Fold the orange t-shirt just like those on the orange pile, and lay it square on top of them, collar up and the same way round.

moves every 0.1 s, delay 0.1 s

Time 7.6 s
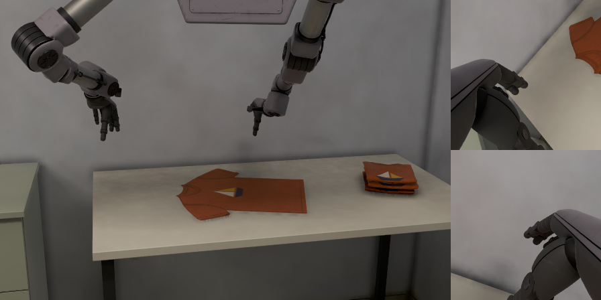C516 R525627771474582551493446584096t515488623i526605624m505606625r484606622l460602603e552552662 L407617689500600500489500401096t515512623i526395624m505394625r484394622l460398603e387540591

R503505488494490501500
R507505488492492499500
R512506488490494498500
R514506487489497497500
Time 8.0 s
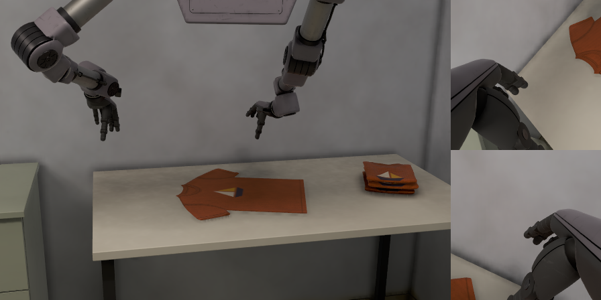C516 R525629765464585538480453586096t515488623i526605624m505606625r484606622l460602603e552554659 L407617689500600500489500401096t515512623i526395624m505394625r484394622l460398603e387540591

R518506488488499495500
R521505488488501494500
R524503489488504493500
R526502489488506492500
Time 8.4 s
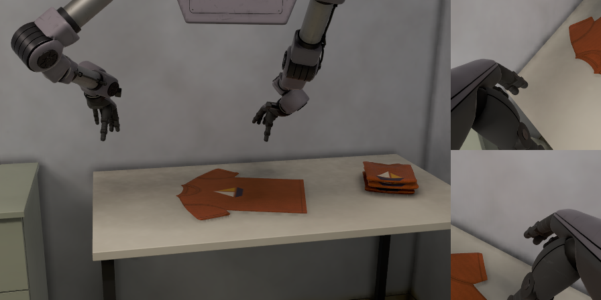C516 R533632759469592522476470592096t515488623i526605624m505606625r484606622l460602603e551557655 L407617689500600500489500401096t515512623i526395624m505394625r484394622l460398603e387540591

R527500490489508491500
R528498492490509491500
R527496492492510492500
R526495493493511492500
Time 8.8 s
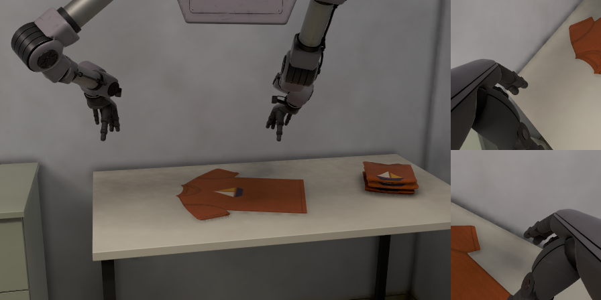C516 R544632754481598509484488598096t515488623i526605624m505606625r484606622l460602603e550560651 L407617689500600500489500401096t515512623i526395624m505394625r484394622l460398603e387540591

R524495493494511492500
R521494495496510492500
R519493496497509493500
R515494496498508495500
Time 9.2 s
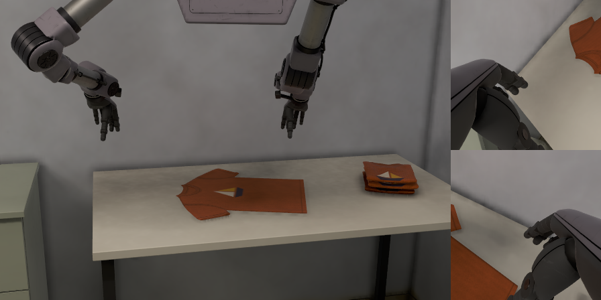C516 R555630751493600502499497600096t515488623i526605624m505606625r484606622l460602603e549562649 L407617689500600500489500401096t515512623i526395624m505394625r484394622l460398603e387540591

R512494497499506496500
R509496497499504497500
R505498499499503498500
hold
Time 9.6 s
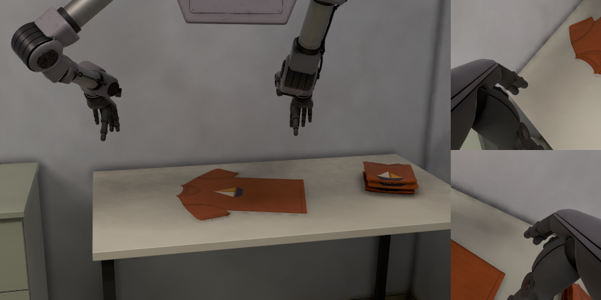C516 R561628749499600500508500600096t515488623i526605624m505606625r484606622l460602603e549562647 L407617689500600500489500401096t515512623i526395624m505394625r484394622l460398603e387540591

hold
Rt500501500i500499500m500499500r500499500l500499501 L506501506t500499500i500501500m500501500r500501500l500501501
Rt500504501i500496501m500495500r500495500l501497502 L513502513t500496501i500504501m500505500r500505500l501503502
Rt500508501i499493501m500492500r501492500l501494503 L518503518t500492501i499507501m500508500r501508500l501506503
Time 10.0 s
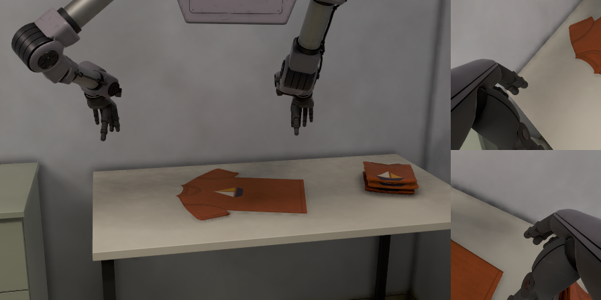C516 R561628749500600500509500600096t515488623i526605625m505606625r484606622l460602603e549562647 L407617690500600500489500401096t515512623i526395625m505394625r484394622l460398603e389542591

Rt500510501i499490501m500490500r501490500l502493504 L519503519t500490501i499510501m500510500r501510500l502507504
Rt500511500i499489500m500489500r501490500l502492504 L521503521t500489500i499511500m500511500r501511500l502508504
Rt500511500i499490500m500489500r501489500l502492503 L524503523t500489500i499510500m500511500r501511500l502508503
Rt500511500i499490500m500489500r501489500l502491502 L526503525500499500500t500489500i499510500m500511500r501511500l502509502
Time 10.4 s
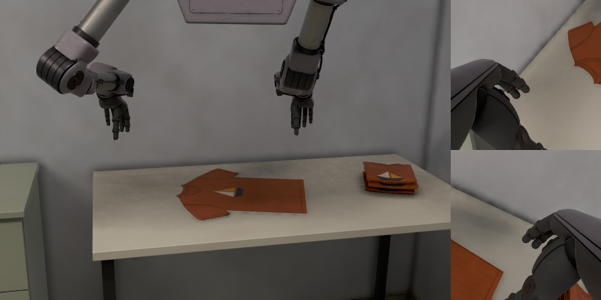C516 R562628749500600500509500600080t515499624i525594626m505595625r485595622l462594607e549562647 L416619698500600500489500401080t515501624i525406626m505405625r485405622l462406607e402555595

Rt500511500i499490500m500489500r501489500l502491501 L526504526t500489500i499510500m500511500r501511500l502509501
Rt500511500i499489500m500489500r501489500l502491500 L528504529t500489500i499511500m500511500r501511500l502509500
Rt500510500i499490500m500490500r501490500 L528504528t500490500i499510500m500510500r501506500
Ri500497500m500498500r500495500l501497499 L530504530i500503500m500502500r500505500l501504499
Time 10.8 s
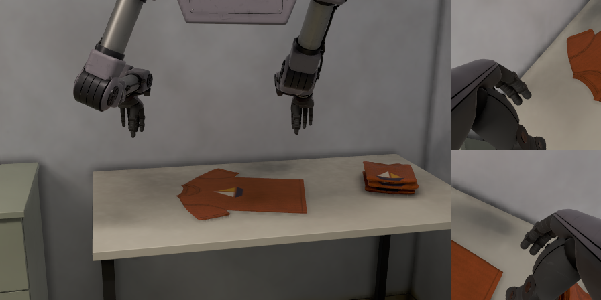C516 R562628749500600500509500600054t515512624i524581626m505581625r486581622l465580610e549562647 L427620709500600500490500401054t515488624i524419626m505419625r486419622l465420610e420568604

Rt500498500i500499500m500499500r500499500l499503499 L531504530t500502500i500501500m500501500r500501500l499497499
Rt500499500i500498500m500498500r500499500l500500499 L531504531t500501500i500502500m500502500r500503500l500500499
Rt500502500m500499500l501497500 L531504531t500498500m500501500l500502500
Rt501515498i499492499m500497499l501496500 L531505530t501485498i499508499m500503499
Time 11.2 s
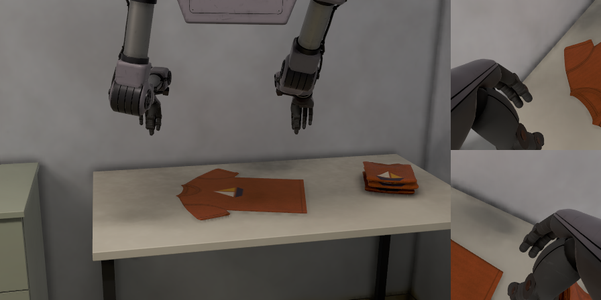C516 R562628749500600500509500600046t515516624i523577626m505577625r487576622l465579609e549562647 L440622722500600500490500401046t515484624i523423626m505423625r487423622l465421609e439574617

Rt500501500i500499500m500499500r500499500 L531505530t500499500i500501500m500501500r500501500
Rt500501500i500499500 L530504529500499500500t500499500i500501500
Rt499495501i500503500 L529504529t499505501i500497500
L528504528
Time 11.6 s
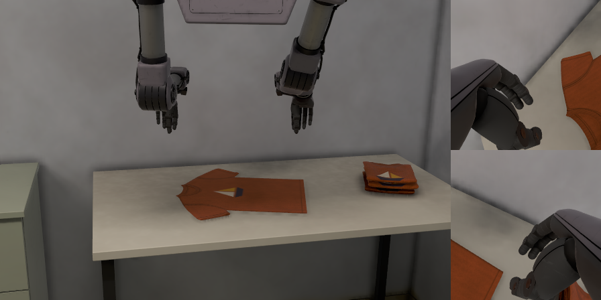C516 R562628749500600500509500600037t515521624i523573626m505575625r487575622l466575609e549562647 L453624735500600499490500400037t515479624i523428626m505425625r487425622l466425609e453574630

L527504527
L525503525
L524503524
L523503522
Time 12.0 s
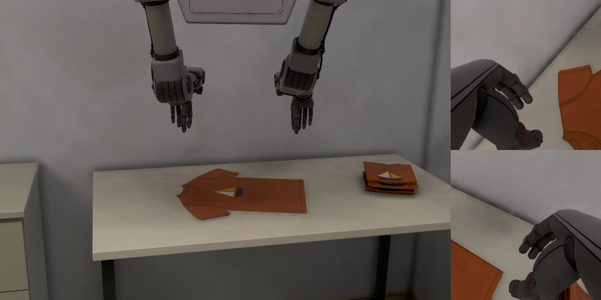C516 R562628749500600500509500600040t515520625i523574625m505575625r487575622l466575609e549562647 L465626746500600499490499400040t515480625i523426625m505425625r487425622l466425609e463570642

L520503520
L518503518
L515502515501499500500
L509501508
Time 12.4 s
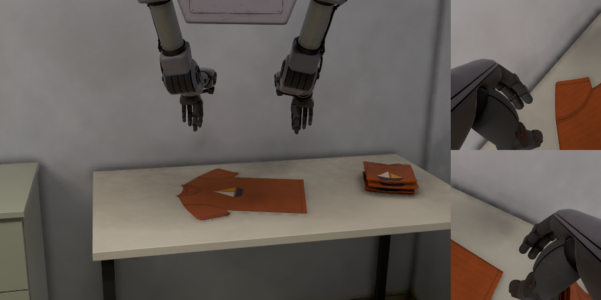C516 R562628749500600500509500600040t515520625i523574625m505575625r487575622l466575609e549562647 L473627755500600499490499400040t515480625i523426625m505425625r487425622l466425609e468566652

hold
L499500500
hold
hold
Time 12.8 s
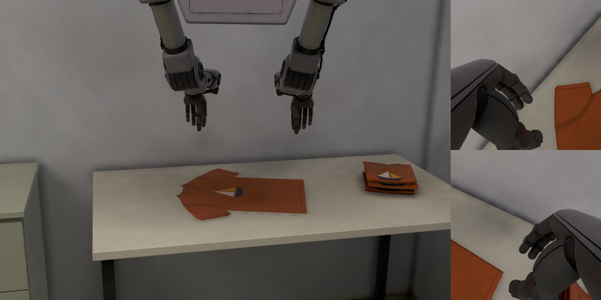C516 R562628749500600500509500600040t515520625i523574625m505575625r487575622l466575609e549562647 L476628757500600500491500400040t515480625i523426625m505425625r487425622l466425609e470564654

hold
R500501500 L500502500
R500506500e500506500 L500506500e500506501
R500513500e500514500 L500513500e500514501
R500520499e500520500 L500519500e500520501
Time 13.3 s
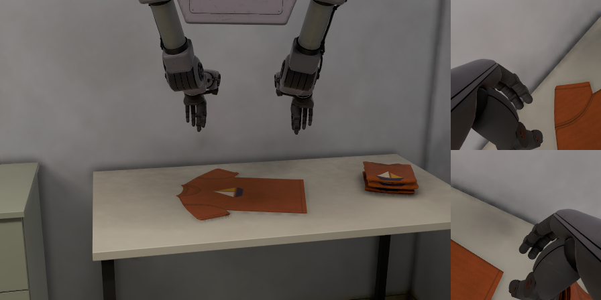C516 R562629749500600500509500600040t515520625i523574625m505575625r487575622l466575609e549563647 L476629757500600500491500400040t515480625i523426625m505425625r487425622l466425609e469565654

R500525500e501521501 L500525500e500521501
R500526500e501521501 L500526500e499521502
R500522500e501521500 L500523500e500520501
R500521500e500521500 L500521500e500521500
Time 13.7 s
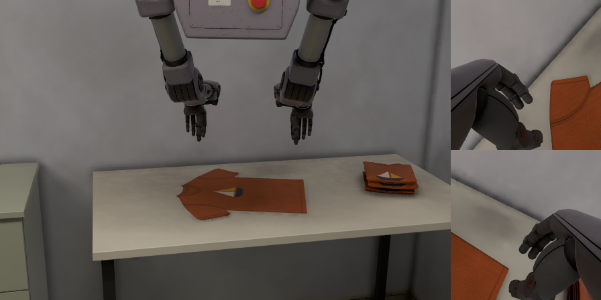C516 R562639749500600500509500600040t515520625i523574625m505575625r487575622l466575609e549572648 L476639757500600500491500400040t515480625i523426625m505425625r487425622l466425609e469574654

R500520500e500521500 L500520500e500521500
R500521500e500521500 L500521500e500521500
R500520500e500521500 L500520500e500520500
R500521500e500521500 L500521500e500521500
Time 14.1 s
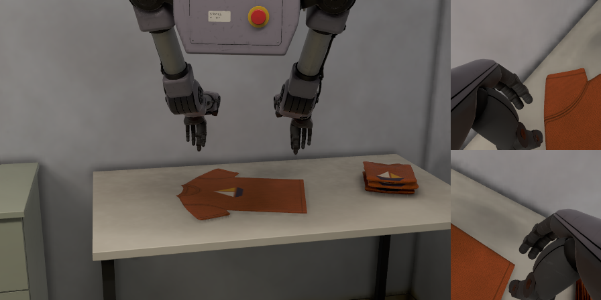C516 R562648749500600500509500600040t515520625i523574625m505575625r487575622l466575609e549580647 L476648757500600500491500400040t515480625i523426625m505425625r487425622l466425609e469583654

R500521500e500521500 L500521500e500521500
R500520500e500521500 L500520500e500521500
R500521500e500522500 L500521500e500522500
R500519500e500522500 L500519500e500522500
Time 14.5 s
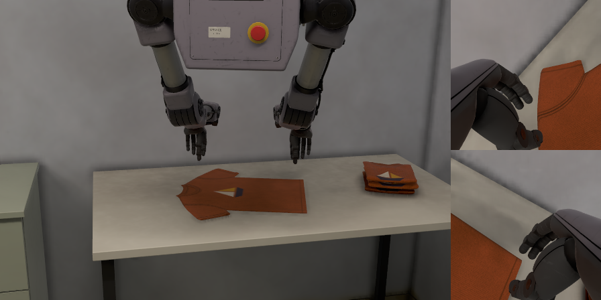C516 R562657749500600500509500600040t515520625i523574625m505575625r487575622l466575609e549589647 L476657757500600500491500400040t515480625i523426625m505425625r487425622l466425609e469592654

R500515500e499522499 L500515500e501522499
R500507500e499513499 L500507500e501513499
R500502500
hold
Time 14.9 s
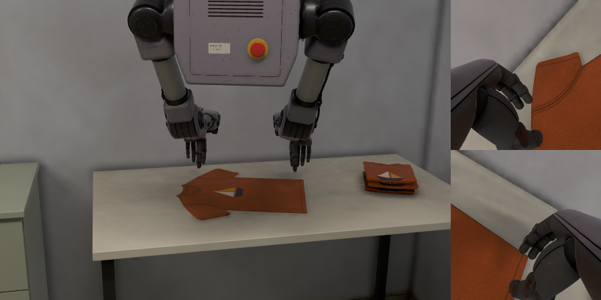C516 R562663749500600500509500600040t515520625i523574625m505575625r487575622l466575609e549598647 L476663757500600500491500400040t515480625i523426625m505425625r487425622l466425609e469600654

L500501500
hold
hold
R500503500 L500504500
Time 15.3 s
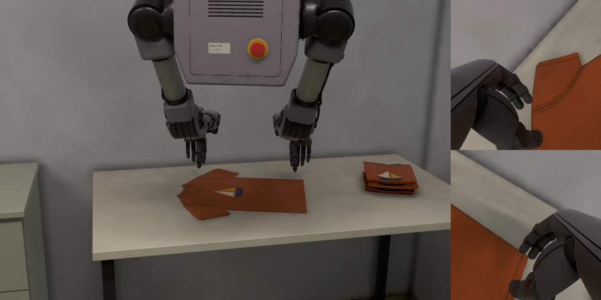C516 R562663749500600500509500600040t515520625i523574625m505575625r487575622l466575609e549597647 L476662757500600500491500400040t515480625i523426625m505425625r487425622l466425609e469599654

R500508500 L500508500
R500512500 L499512499
R500515500 L499515499
R500517500 L499517499
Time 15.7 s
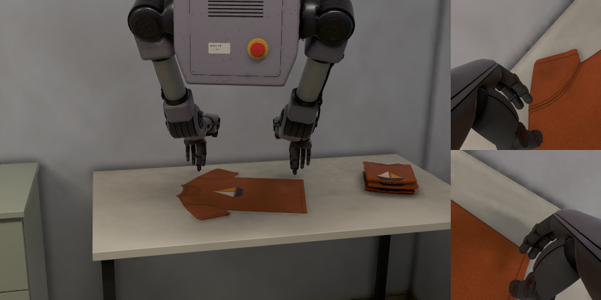C516 R562666749500600500509500600040t515520625i523574625m505575625r487575622l466575609e549597648 L475666757500600500491500400040t515480625i523426625m505425625r487425622l466425609e469599654

R501518500 L499517500
R501517500 L498518499
R500517500 L498517499
R499515500500499500500 L499515499
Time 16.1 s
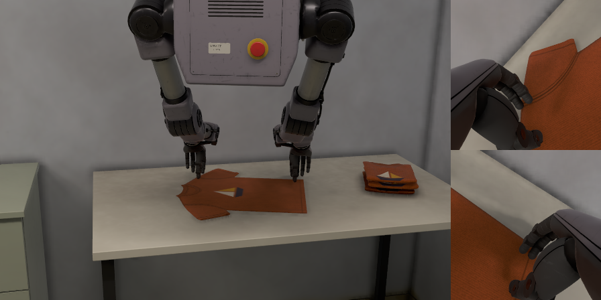C516 R562673749500600500509500600040t515520625i523574625m505575625r487575622l466575609e551596650 L475674756500600500491500400040t515480625i523426625m505425625r487425622l466425609e468598656

R499512500 L499513500
R500508500 L499508500
hold
hold
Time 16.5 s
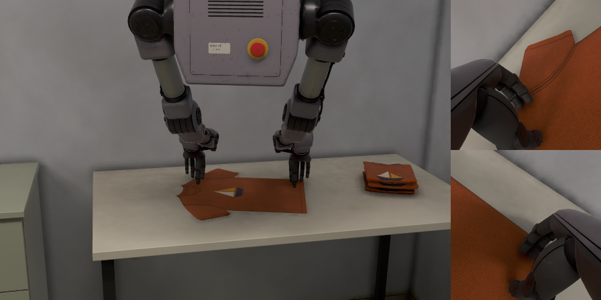C516 R562678749500600500508500600040t515520625i523574625m505575625r487575622l466575609e552594653 L474678756500600500491500400040t515480625i523426625m505425625r487425622l466425609e468597659

hold
R500501500 L500502500
R500502500 L500503500
R500503500 L500503500
R500504500 L500503500
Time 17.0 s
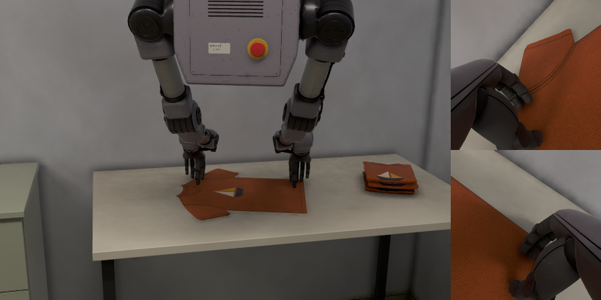C516 R562678749500600500508500600040t515520625i523574625m505575625r487575622l466575609e552594654 L474679756500600500491500400040t515480625i523426625m505425625r487425622l466425609e468597659

R500504500 L500504499
R500503500 L500503500
R500504499 L500504499499501500500
hold
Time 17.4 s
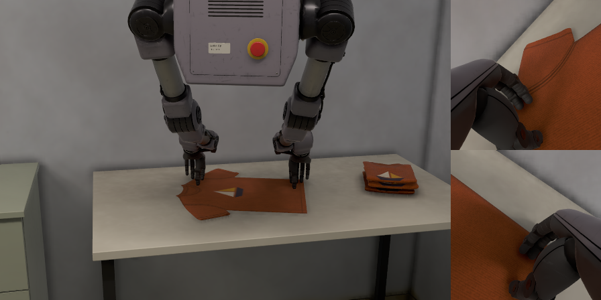C516 R562679749500600500508500600040t515519625i523574625m505574625r487575622l466575609e553593655 L475679757500600500491500400040t515481625i523426625m505426625r487425622l466425609e468597660

Li500499500
Ri500502501
L500503498
R500503497 Li500498501
Rt501503499i500503500
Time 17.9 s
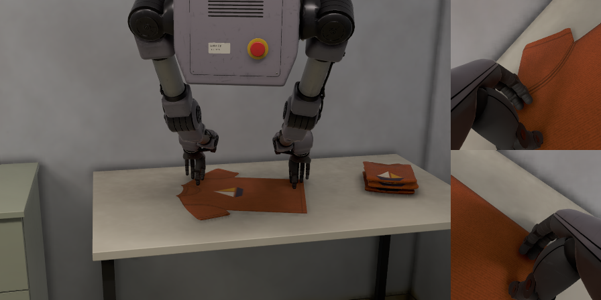C516 R562679750500600500508500600040t515518625i523573625m505574625r487575622l466575609e553593655 L475679757500600500490500400040t515482625i523427625m505426625r487425622l466425609e467596660

hold
Ri500499500m500500501r500499500l500499500 Lt501497499i500499500r500501500
Rt500504500i500496500m500496500r500495500l501496500 Lt500495500i500504500m500504501r500504500l501503500
Rm500495500l501495500 Lt500494500i500505500m500504500r500505500l501504500
Ri500495500m500495500r500495500l501495500 Lm500505500r500505500l501504500
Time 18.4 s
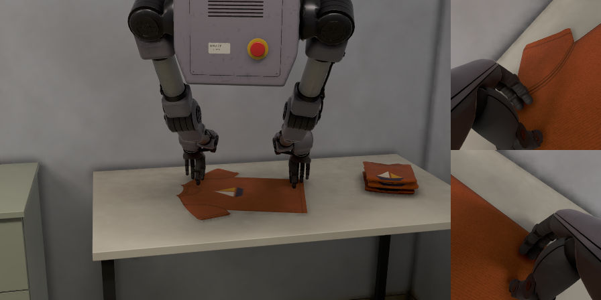C516 R562679750500600500508500600037t515521624i523573625m505574625r487573622l466574609e553593655 L475679757500600500490500400038t515480624i523427625m505427625r487426622l466425610e467596660

Rt500503500i500495500m500495500r500495500l501495500 Lt500495500i499506500m500505500r500505500l501504500
R500504497t500503500i500495500m500495500r500495500l501495500 L500504497t500495500i499506500m500505500r500505500l501505500
Rt500504500i500495500m500495500r500495500l501495500 Lt500495500i499506500m500505500r500505500l501505500
Ri500495500m500495500r500495500l501495500 Lt500495500i499506500m500505500r500505500l501505500
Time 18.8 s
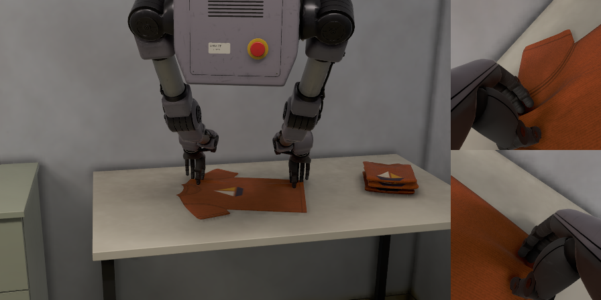C516 R562679750500600500508500600029t515523624i522567625m505567625r487567622l468567609e553593655 L475679757500600500490500400027t515475625i522434626m505433625r487433622l467431610e467596660

Rt500504500i500495500m500495500r500495500l501495500 Lt500494500i499506500m500505500r500505500l501505500
Rt500504500i499495500m500495500r500495500l501496500 Lt500494500i499506500m500505500r500505500l501506500
Rt500505500i499495500m500495500r500494500l501495500 Lt500494499i499507499m500505500r500505500l501506500
Rt500505500i499495500m500495500r500494500l501495500 Lt500493499i499507499m500505500r500505500l501506500
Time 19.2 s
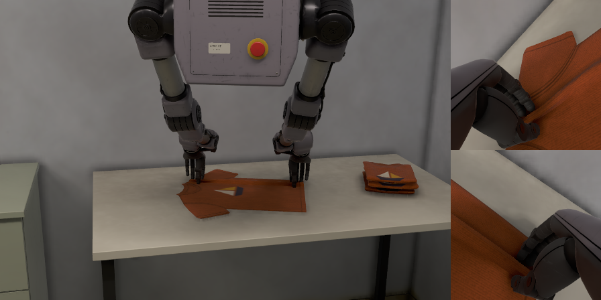C516 R562679750500600500508500600020t515526624i522562625m505561625r488561622l469561609e553593655 L475679757500600500490500400016t515470625i522440626m505439625r488439622l469437610e467596660

Rt500505500i499494500m500495500r501494500l501495500 Li499506500m500505500r500506500l501506500
R500503496t500505500i499494500m500495500r501494500l501495500 Li500505500m500505500r500506500l501506500
Rt500506500i499494500m500495500r501494500l501495500 Lt500496500i499505500m500505500r501506500l501506500
R500504497t500506500i499493499m500495500r501494500l501495500 Lt500495500i499506499m500505500r501506500l501506500
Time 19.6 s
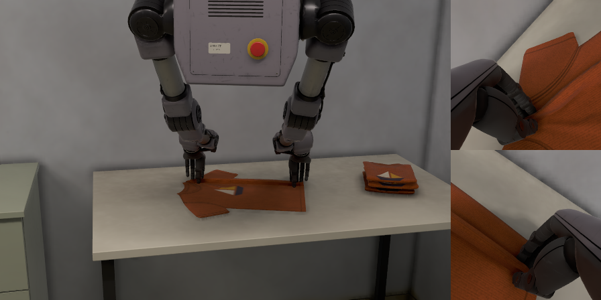C516 R562679750500600500508500600009t515531624i521556626m505555625r489553622l470556609e553593655 L475679757500600500490500400004t515465624i521447626m505445625r489445622l470445610e467596661

Rt500506500i499493499m500495500l501495500 Lm500505500r501506500l501505500
Rt500507500m500494500l501496500 Lt500497500m500506500
Rt500506498i500497499m500499499 Lt501493498m500502499
Rt502519494i499491497m500495498 Lt502481493i499510496m500505497
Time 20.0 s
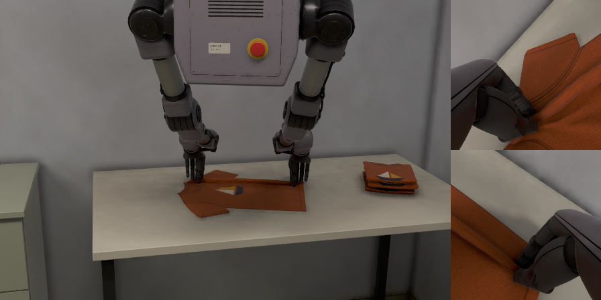C516 R562679750500600500508500600001t515534626i521550626m505550626r489548622l471550610e553593655 L475679757500600500490500400001t514465625i521450626m505449626r489452622l471451610e468596661

R500504496t503531487i499484493m500492495 Lt504469487i499516493m500507495
Rt505535484i498481491m500489495 L499504496t505464484i498519491m500510495
hold
hold
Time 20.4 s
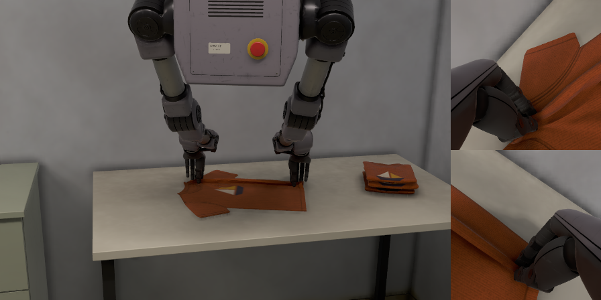C516 R562679750500600500508500600000t515536625i521549625m505551626r489547622l472548609e553593655 L475679757500600500490500400000t515464625i521450626m505449626r489453622l472451610e467596660

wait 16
R501499497 L500498497
R501494497500500500500 L500493498500499500500
R500488499 L500487500501499500500
R500483501501500500500 L500483502
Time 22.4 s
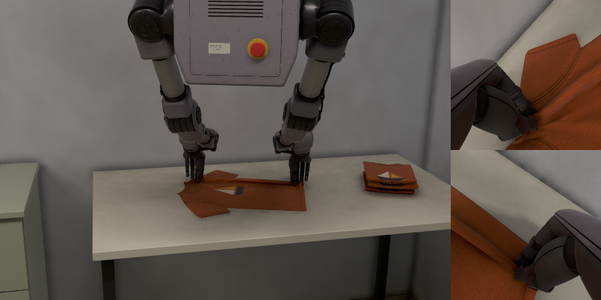C516 R562678749500600500508500600000t515536625i521549625m505551626r489547622l472548609e552594654 L475678756500600500491500400000t515463625i521449626m505449626r489453622l472451610e468597659

R500480503 L500480503501500500500
R500480501501501500500 L500480502501500500500
R500479502 L500480502501500500500
R500480501501500500500 L500480503
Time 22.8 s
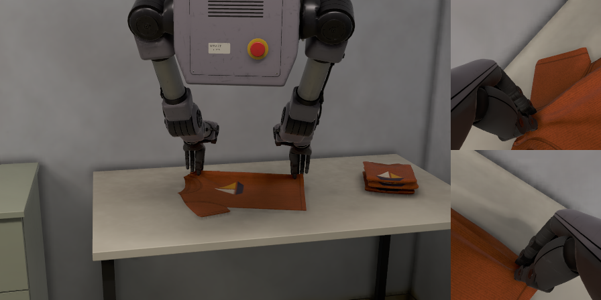C516 R562670750500600502509498600000t515536625i521549625m505551626r489547622l472548609e550596649 L475670757500600501491501400000t515463625i521449626m505449626r489453622l472451610e468599656

R501481502 L500481502501500500500
R501483502 L500483502
R500485501 L500485501
R500487501501500500500 L500487502501500500500
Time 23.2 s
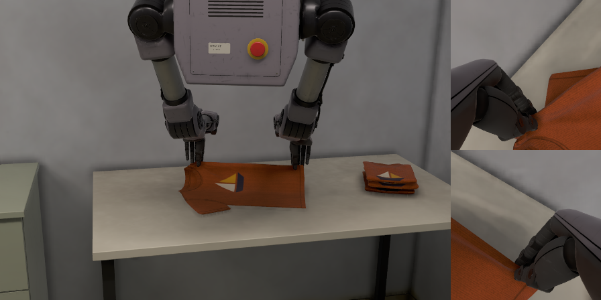C516 R562662750500600503509497600000t515536625i521549625m505551626r489547622l472548609e549597647 L475662758500600503491503400000t515463625i521449626m505449626r489453622l472451610e469600654

L500493501
R500498500 L500498500
hold
hold
